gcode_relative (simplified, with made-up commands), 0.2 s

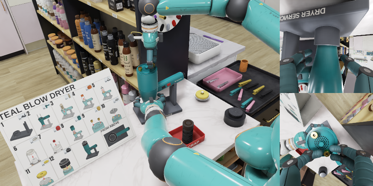R 560 -331 248, 2 0 -100, 34 -94 0, 15, tips 0 -17 130, 12 15 130, -12 16 130. L 571 -312 85, 50 -80 -34, 85 53 1, 74, tips 0 46 145, 12 -45 147, -12 -45 147. Base. Camera 197 410 735, 40 -69 -60, -89 -45 -8

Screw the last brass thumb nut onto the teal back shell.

T1 G91 G1 X-1.9 Y2.0 Z-0.1 A-0.3 B0.3 C25.7 S15.5
T2 G91 G1 X0.0 Y0.0 Z0.0 A0.0 B0.0 C0.0 S74.5
